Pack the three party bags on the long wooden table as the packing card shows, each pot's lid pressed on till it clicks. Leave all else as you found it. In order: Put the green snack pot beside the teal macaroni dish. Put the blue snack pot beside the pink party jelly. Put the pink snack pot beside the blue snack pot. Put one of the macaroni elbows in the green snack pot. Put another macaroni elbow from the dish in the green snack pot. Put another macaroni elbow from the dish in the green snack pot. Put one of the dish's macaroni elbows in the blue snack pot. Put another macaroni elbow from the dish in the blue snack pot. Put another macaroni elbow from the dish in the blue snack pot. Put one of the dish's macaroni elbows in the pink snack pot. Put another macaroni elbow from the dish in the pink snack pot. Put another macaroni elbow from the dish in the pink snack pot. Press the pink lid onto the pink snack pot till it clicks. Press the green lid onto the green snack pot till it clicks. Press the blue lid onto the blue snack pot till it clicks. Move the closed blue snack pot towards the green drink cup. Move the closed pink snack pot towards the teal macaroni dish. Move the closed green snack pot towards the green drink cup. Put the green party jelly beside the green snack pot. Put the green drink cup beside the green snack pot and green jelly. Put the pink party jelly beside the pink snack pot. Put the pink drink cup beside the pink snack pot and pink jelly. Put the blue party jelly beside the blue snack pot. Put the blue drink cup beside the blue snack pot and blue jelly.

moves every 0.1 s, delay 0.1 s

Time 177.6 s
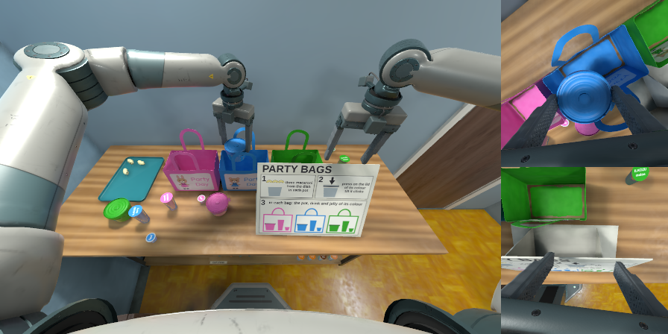C549 R576597338500600500599500483101e647537291 L489613369499600499591500458090e412534334 E500549

L499560498e504533505
L499561498
L499559499
L500556499
L499546499
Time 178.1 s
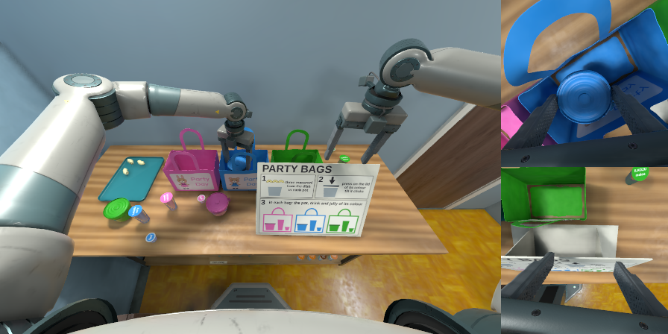C549 R576597338500600500599500483101e647537291 L489639369499600499591500458090e413547336 E500549

L499535499
L499524499
L499519498501500500510
L499512499501500500508
L499506499
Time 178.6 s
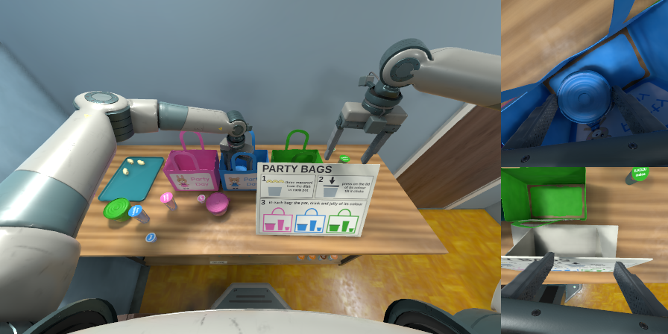C549 R576597338500600500599500483101e647537291 L489652369499600500591501458101e415557336 E500549

hold
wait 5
L498499499
hold
hold
hold
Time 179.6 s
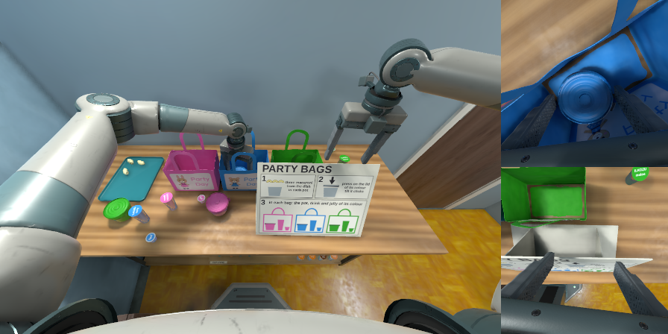C549 R576597338500600500599500483101e647537291 L488654369499600500591501458098e415558336 E500549

L499487499
L499473499
L499454499
L499441498
L499432499e494462497
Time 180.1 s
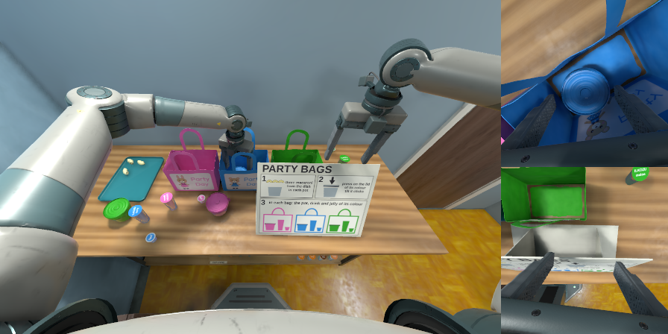C549 R576597338500600500599500483101e647537291 L488644369500600501591501458098e414554336 E500549

L499429499e496458496
L499429499e497459495
L499429499e500462495
L499429499e501463494
L498430497e501463493
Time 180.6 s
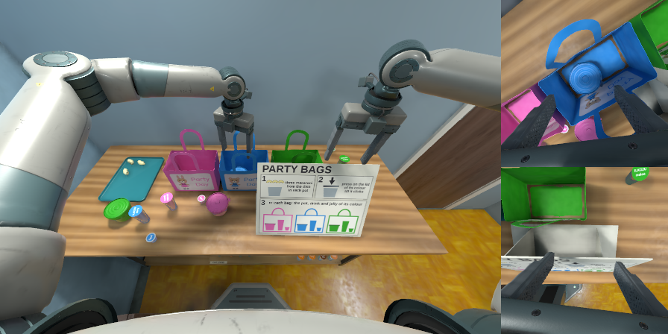C549 R576597338500600500599500483101e647537291 L488615369500600501591501458098e411537334 E500549

L494442488
L487457476500499500500
L478476460500497500500
L472490449500497500505
L468505443499496500500e460498482
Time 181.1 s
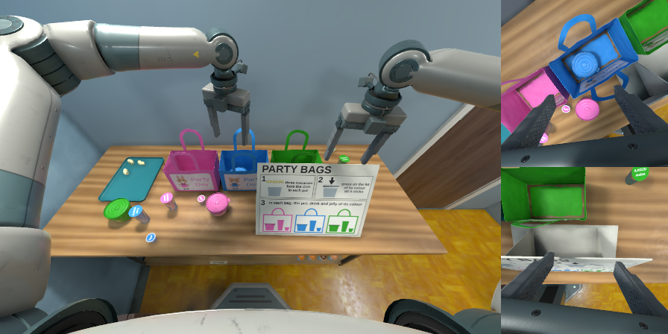C549 R576597338500600500599500483101e647537291 L484596361500600501591501459098e406524330 E500549

L470517445499496499500e461505483
L475535454e469516489
L481551464499498500500e477527496
L485562472e485534501
L487565476499499500500e488538502
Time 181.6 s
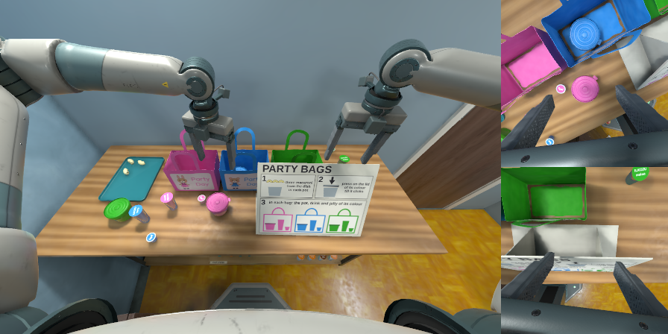C549 R576597338500600500599500483101e647537292 L473608342500600501593500463103e391527324 E500549

L488565477499499500500e492539503
L488563477e493540502
L490553480500499500500e493534501
L493541484500499499500e496528500
L496524490
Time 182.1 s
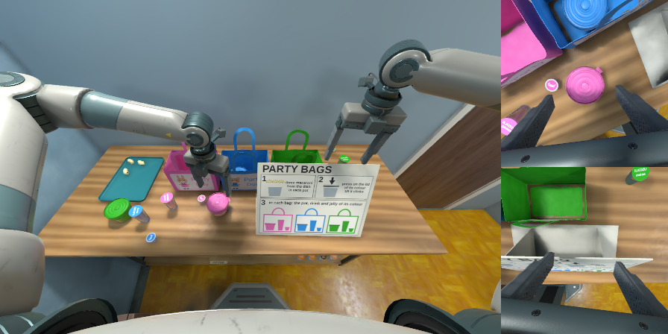C549 R576597338500600500599500483101e647537291 L469634334500600500593500464103e387543325 E500549

hold
hold
L499500499
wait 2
L499507500
L499516500
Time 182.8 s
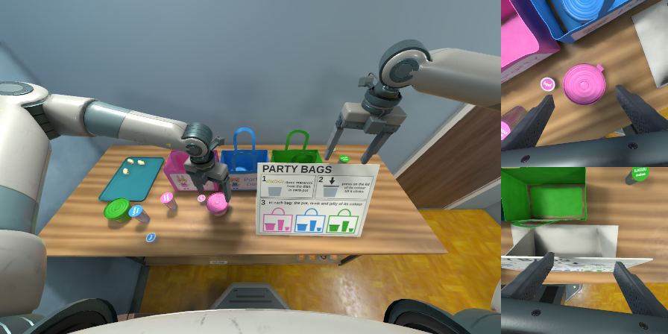C549 R576597338500600500599500483101e647537291 L468638332501600500594499465103e386547325 E500549

L500526500500499501500
L500531500
L500530500
L500525500
L500519499
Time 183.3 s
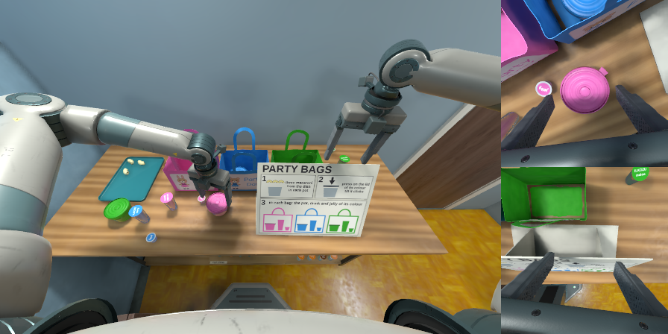C549 R576597338500600500599500483101e647537291 L468648332500600500594500466103e388554326 E500549

L499515499
L499510498
hold
hold
L500500499500500500481
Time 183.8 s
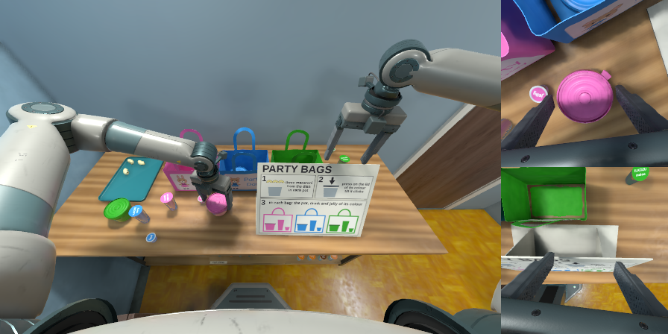C549 R576597338500600500599500483101e647537291 L468655332500600500594500466103e389558326 E500549

hold
hold
hold
L499497499
L499488499500500500493
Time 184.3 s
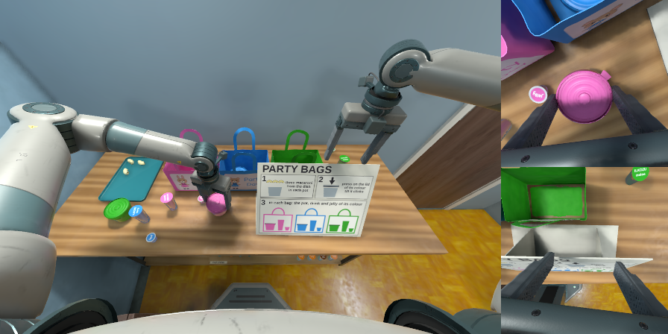C549 R576597338500600500599500483101e647537291 L468655332500600500594500466091e389558326 E500549

L499474499e499481500
L499457500
L499443500
L498435501
L496431502e494458492
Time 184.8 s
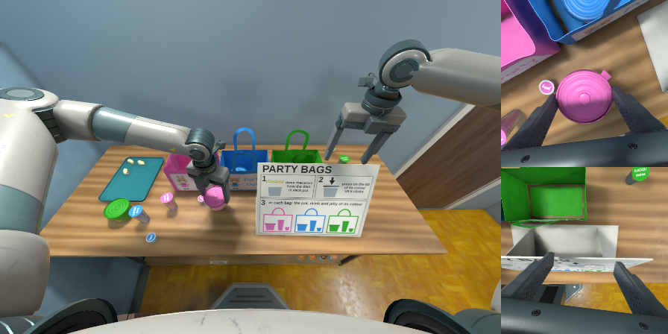C549 R576597338500600500599500483101e647537291 L468640333500600500594500466091e387550325 E500549

L495431503e491455489
L494430504
L494431504500501500500
L494430505
L493431505e495464486
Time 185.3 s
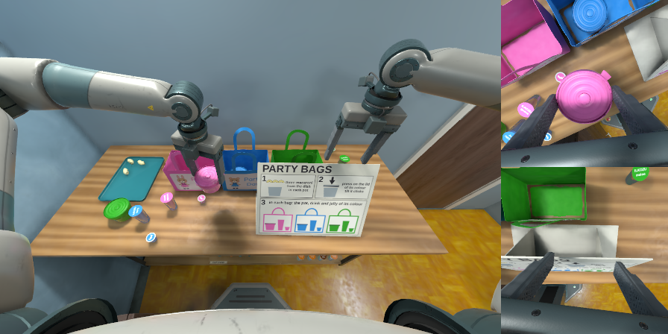C549 R576597338500600500599500483101e647537291 L466611335500600500594500465091e384531321 E500549

L491433507e496466486
L483441515499501500500e492474485
L474453525499502500500e488485485
L463470536500503500500
L456484543500503500500
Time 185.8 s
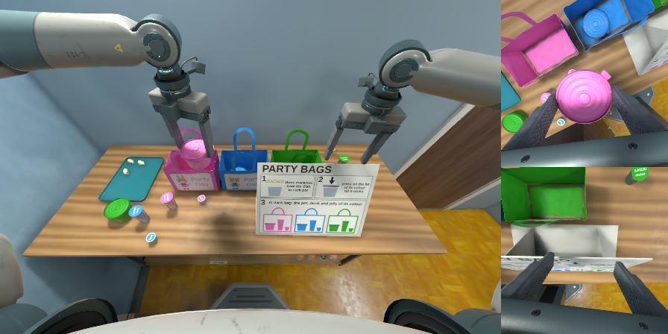C549 R576597338500600500599500483101e647537292 L460587342500600499593500464091e380519314 E500549

L451494546501503501500
L450499548501503501500
L450501548501503501500e490511496
L453504545501503501500e493510498
L464511535e497510501
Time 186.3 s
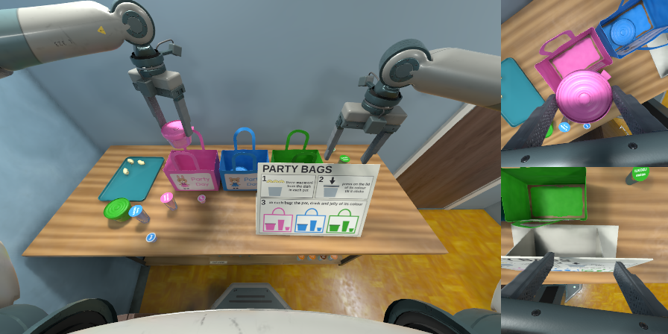C549 R576597338500600500599500483101e647537291 L439584363500600499591499459091e373524310 E500549

L476518522
L488515511501501501500
L495509504
hold
L500500499
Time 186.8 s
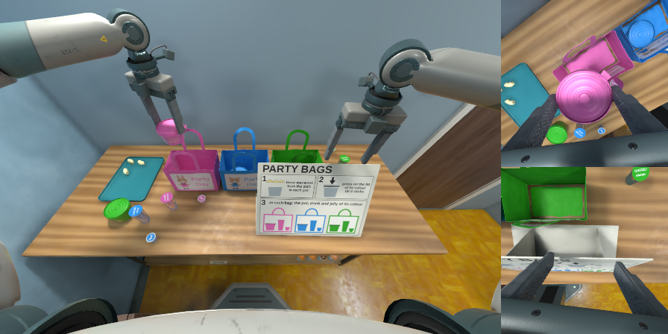C549 R576597338500600500599500483101e647537291 L432589370499600499591500457091e372527310 E500549

hold
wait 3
L501499499
hold
hold
hold
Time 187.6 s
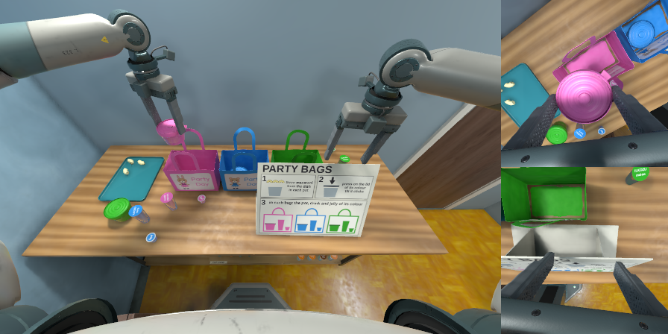C549 R576597338500600500599500483101e647537291 L433589370499600500590500457091e372527310 E500549

hold
L500511498
L500524498
L499540498
L499551498
L499558498e497527504
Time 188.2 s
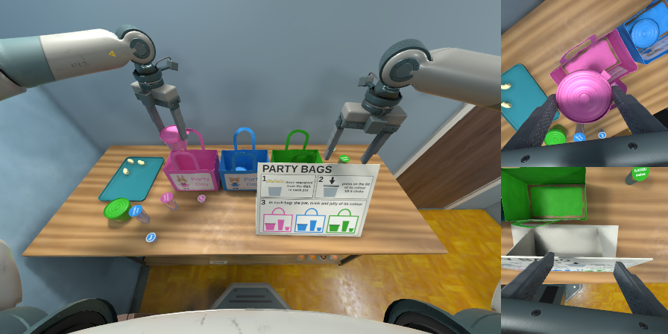C549 R576597338500600500599500483101e647537291 L433598370499600500591500458091e371530311 E500549

L500561498501500499500e498526504
L500561498
L500561498
L500561498
L500561498
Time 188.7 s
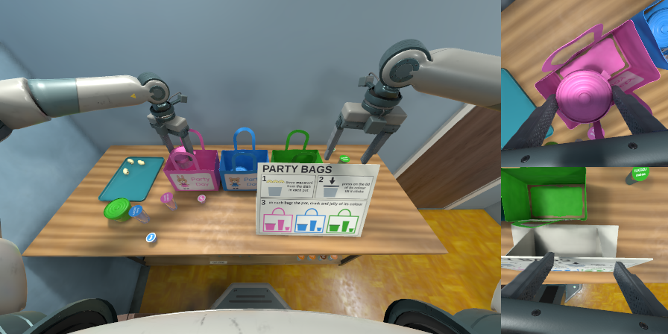C549 R576597338500600500599500483101e647537291 L433624369500600500591500458091e370541313 E500549

L500560499
L500556499
L500546498
L500535498e506515505
L500525499e504511503
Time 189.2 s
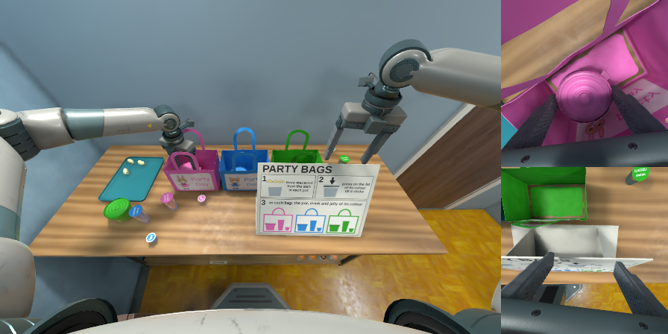C549 R576597338500600500599500483101e647537291 L433648369500600500591500458091e372554314 E500549

L500518499500500500510
L499512499500500500507
hold
hold
hold
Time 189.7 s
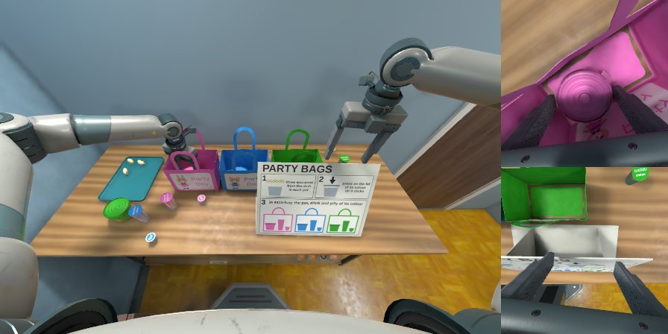C549 R576597338500600500599500483101e647537291 L433654369500600500591500457098e373557315 E500549

hold
R504490498 L500488499
R512483499 L500474499
R531487499 L500456499
R549497498 L500443498
R563503498e526511460 L501434498e497467497
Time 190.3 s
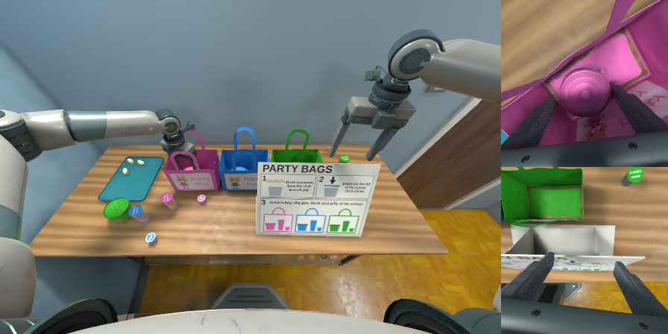C549 R580593338500600500599500484101e649536288 L433647369500600500591500458098e372554314 E500549

R566504498 L501430499
R555505499 L501430499
R540509499 L499431499
R522507499 L499431499
R510504499 L497432499e503467496
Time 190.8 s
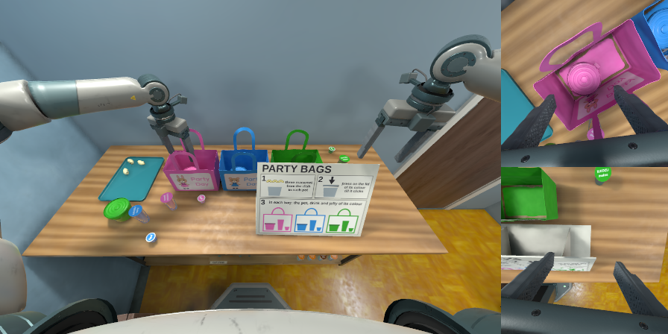C549 R605596337499600499599501484101e658542272 L433617370500600501591500457098e369539312 E500549

L492436494500497500500
L483444488500494500500
L468466477500489500500
L456488468499485500506
R498498499 L447507463499482500500
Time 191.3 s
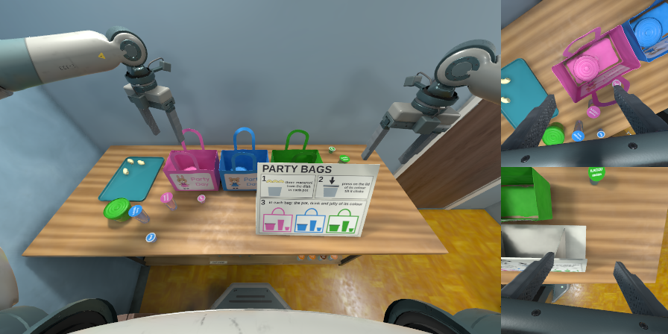C549 R606597337500600500599500483101e659542271 L428595366500600501593500463098e366530306 E500549

L445516462499481500500
L448525464500481500500e465516455
L452533466500482500500
L455539467500483500500
L456542468499484500500
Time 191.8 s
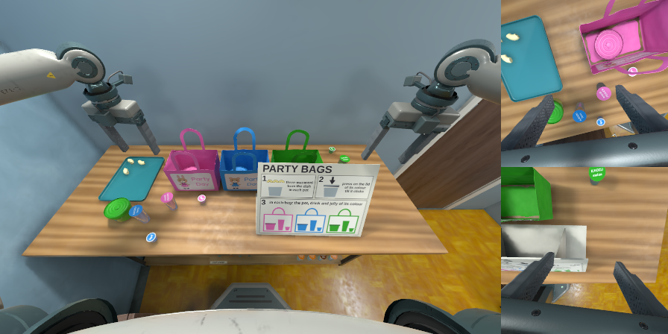C549 R606597337500600500599500483101e659542272 L407602352500600501599500489104e350536287 E500549

L456543468499485500500
L456543468500485500500
L456543468500484500500
L456543468500484501500
L457542469500484501500
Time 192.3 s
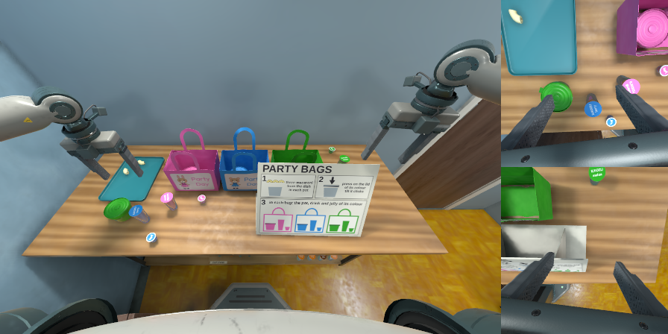C549 R606597338500600500599500483101e659542272 L388620340501600500599499512104e340546269 E500549

L458540470500485501500
L464534475500487500500
L473526480500490500500
L484515488
L493507494
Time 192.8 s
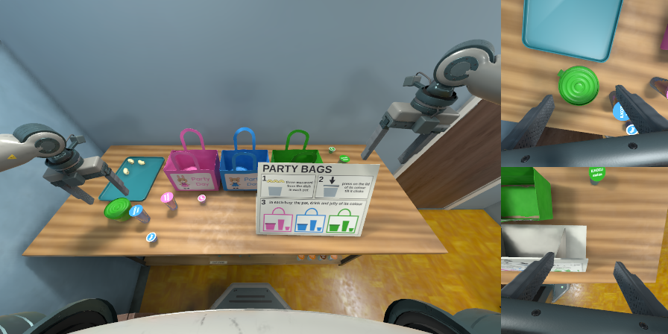C549 R607597338500600500599500483101e659542272 L371636329500600500595500532104e335553253 E500549

hold
hold
hold
L500506499
L500515499
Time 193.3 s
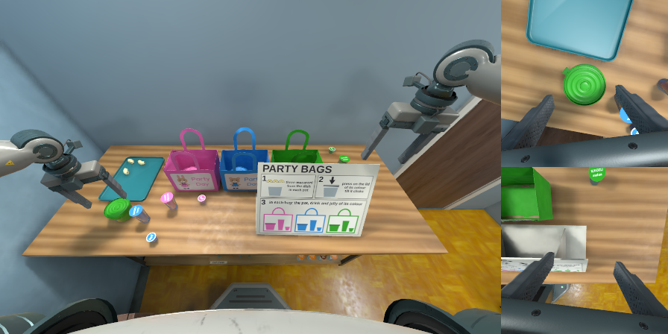C549 R606597338500600500599500484101e659542272 L369638328500600500594500534104e335553251 E500549

L500525499
L500530500
L500529500
L500524500
L501519499e501501509
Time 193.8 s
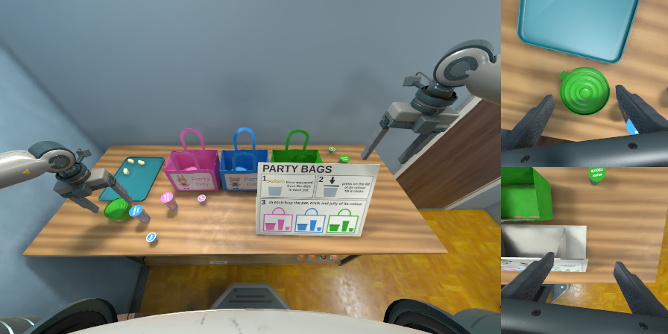C549 R606597338500600500599500483101e659542272 L369649328500600500594500534104e336555254 E500549

L501515498e501499507
L500509499
L500504499
hold
L500500499500500500481
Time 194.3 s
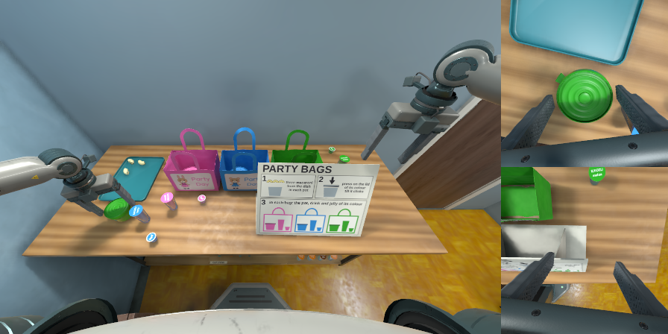C549 R606597338500600500599500483101e659542272 L369655328500600500594500534104e336555256 E500549

L500499499
hold
hold
hold
L500499499500500500493
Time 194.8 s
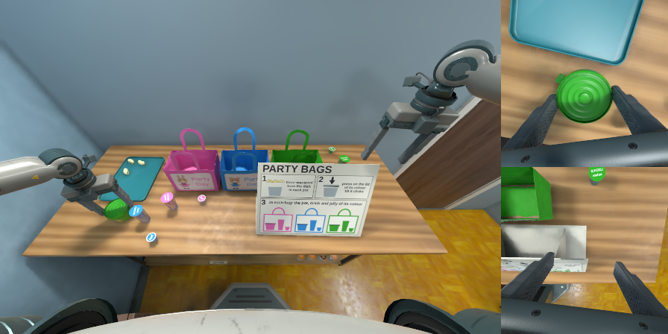C549 R606597338500600500599500483101e659542272 L369655328500600500594500534091e336555256 E500549

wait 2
L501487500
L501473500
L501455500501500500500
L501442499
L503433499
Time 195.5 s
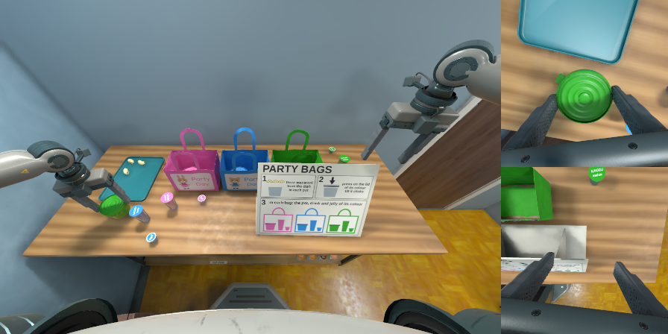C549 R606597338500600500599500483101e659542272 L370645328500600501594500534091e336554254 E500549

L506431501500501500500
L519435504499503500500
L533442507499504500500
L546449510499506501500e508481535
L553453512499507501500e511477543
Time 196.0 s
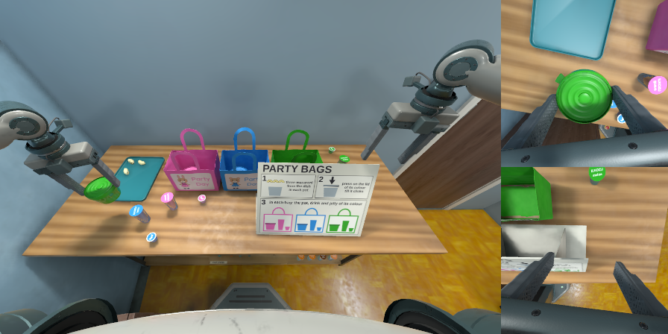C549 R607597338500600500599500483101e659542272 L377619330500600501595500531091e335551253 E500549

L555455513500507500500e514474545
L555456512500507499500
L555456512500507499500
L555456512500507499500
L555456512500507500500
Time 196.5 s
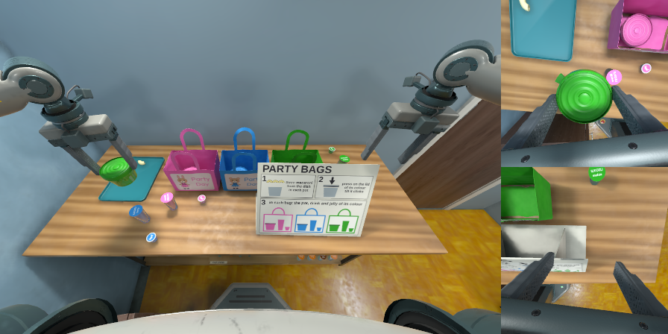C549 R606597338500600500599500483101e659542272 L399600335500600501598500521091e341541270 E500549

L556458513500507500500
L559465513500508500500e533469548
L562473514500508499500e537470548
L565484515500509499500
L567491515500508499500
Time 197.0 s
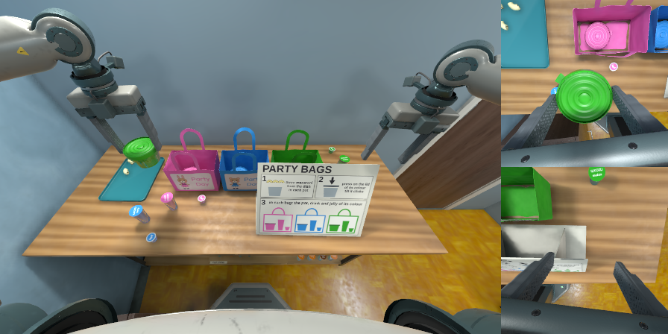C549 R606597338500600500599500483101e659542272 L424585341499600501599501510091e353528290 E500549

L568496516500509499500
L569498516500509499500e551486548
L569499516500509500500e554487546
L569499515501509500500e557488543
L569498515501509500500e558491540
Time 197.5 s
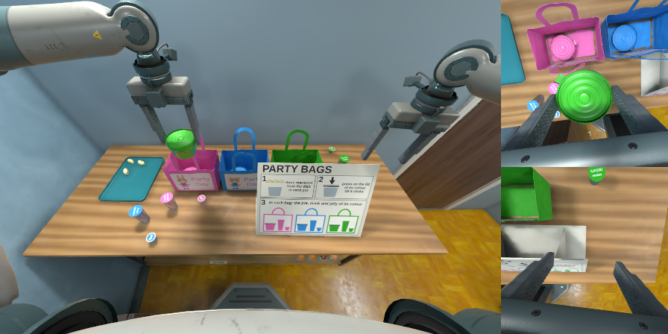C549 R606597337500600500599500483101e659542272 L452584347499600500600501497091e373521310 E500549

L569498516501509499500e559494537
L568498516501509499500e561496534
L568498516501509499500e563498531
L568499516501509499500e564499527
L568498516500509499500e566500524
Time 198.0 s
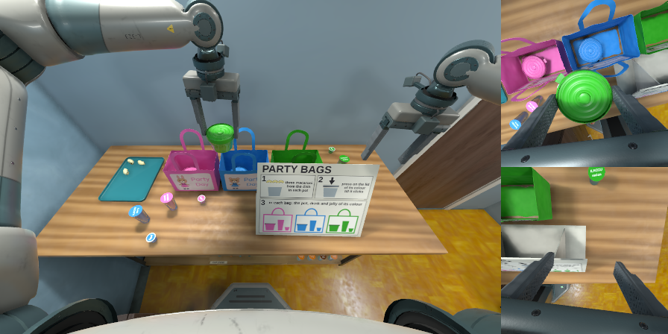C549 R606597337500600500599500483101e659542271 L482584354499600500599501484091e399518325 E500549

L568499516500509499500e567501520
L567499516501509499500
L567500515501508499500
L567500515501508499500
L567500516501509500500
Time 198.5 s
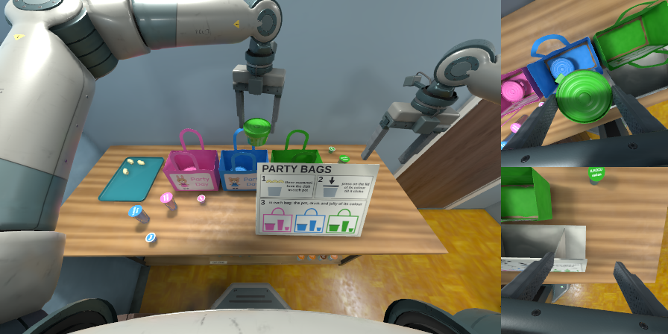C549 R606597337500600500599500483101e658542271 L511583361500600499596500472091e427517333 E500549

L568501516501509500500
L567502516501509499500
L564505515501508499500
L548511512502507499500
L531517507
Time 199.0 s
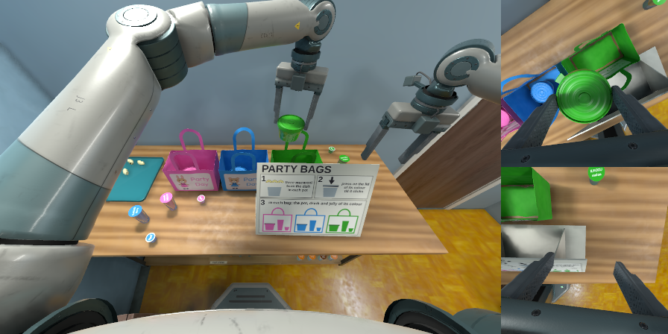C549 R606597337500600500599500483101e658542272 L541585368500600499591500459091e463523333 E500549

L514515504
hold
hold
hold
hold
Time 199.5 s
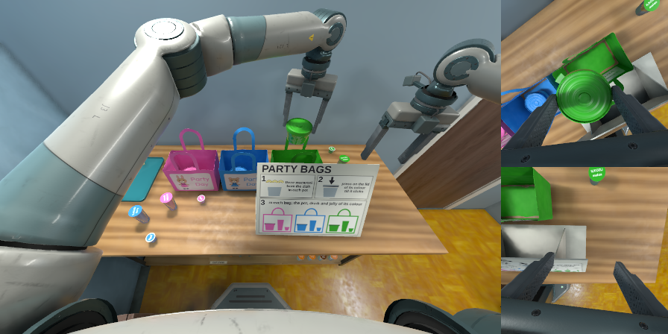C549 R606597337500600500599500484101e658542272 L545589369500600501591500457091e467526332 E500549

L499511498
L499524498
L498541499e501522505
L498551499e501528506
L498558499e501532506
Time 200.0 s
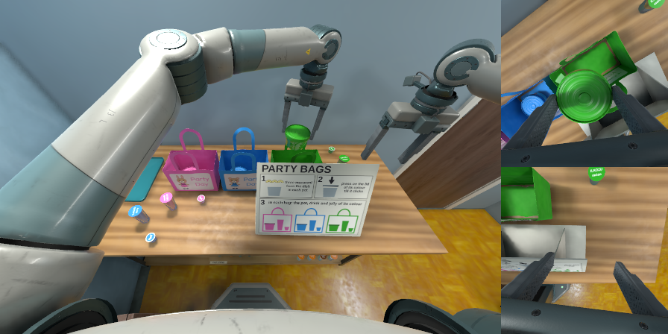C549 R606597337500600500599500483101e658542272 L545598369500600501591500457091e466529333 E500549

L498560498
L498561498
L498561498
L499561498500500500500
L499561498
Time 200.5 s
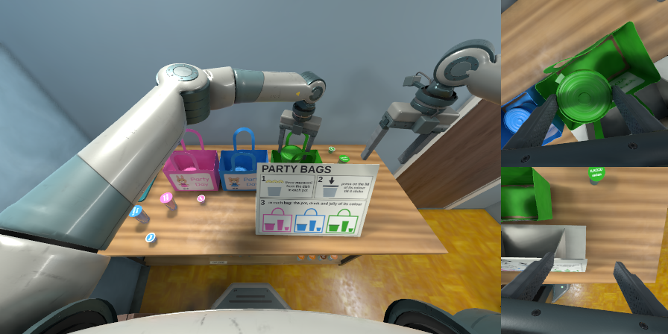C549 R606597337500600500599500483101e658542272 L545624369500600500591500458091e466543336 E500549

L499560498
L498556499
L498546498
L498534499
L499525498
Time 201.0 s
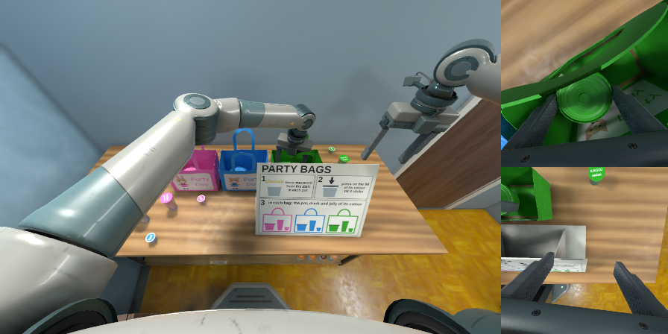C549 R606597337500600500599500483101e658542271 L544648369500600500591500458091e468559335 E500549

L499518499500500500510
L499512498500500500507
hold
hold
L499500499
